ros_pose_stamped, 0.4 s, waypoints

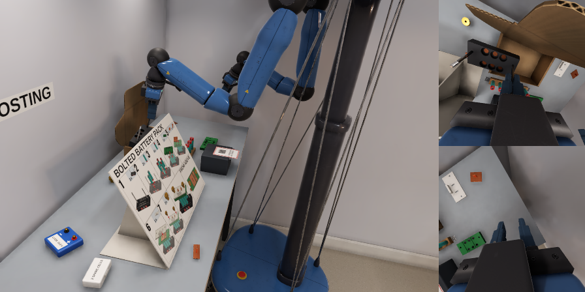R 448 -250 184, 42 -4 -91, -9 -100 0, 30. L 505 281 217, 19 -9 -98, 44 -88 17, 6. Base. Camera -169 1193 652, 35 -83 -44, -90 -43 10
right_pose: {position: {x: 0.4476, y: -0.2499, z: 0.1843}, orientation: {x: 0.976, y: -0.045, z: 0.215, w: 0.009}}
right_gripper: {position: 0.0303}
left_pose: {position: {x: 0.5048, y: 0.2815, z: 0.2173}, orientation: {x: 0.967, y: 0.231, z: 0.081, w: 0.068}}
left_gripper: {position: 0.0055}
base: {forward: 0.0000, left: 0.0000, turn_left: 0.000}

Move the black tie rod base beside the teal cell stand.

right_pose: {position: {x: 0.4477, y: -0.2502, z: 0.1843}, orientation: {x: 0.976, y: -0.045, z: 0.215, w: 0.009}}
left_pose: {position: {x: 0.5351, y: 0.1315, z: 0.2379}, orientation: {x: 0.984, y: 0.139, z: 0.101, w: 0.048}}
left_gripper: {position: 0.0003}
